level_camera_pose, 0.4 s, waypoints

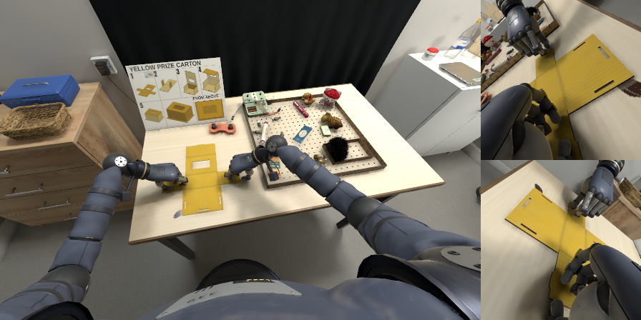R -11 638 362, -14 99 -1, -99 -14 -6, 12, tips 17 27 108, 18 65 107, 6 43 74, -10 40 66, -21 39 60. L -246 638 327, 12 99 3, -96 12 -23, 12, tips 17 -28 108, 18 -65 107, 6 -44 74, -10 -40 66, -22 -39 60. Head -7 54. Camera 1390, 0 81 58, 100 0 0
R497659341486599499401486494012t500500500i500500500m500500500r500500500l500500500 L439660332512599503404512477012t500500500i500500500m500500500r500500500l500500500 E500500

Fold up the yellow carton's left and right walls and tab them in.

R501658342486599499401486494011t500501498m500501500 L428658330512599503404513476011t500498498m500499500l501500500
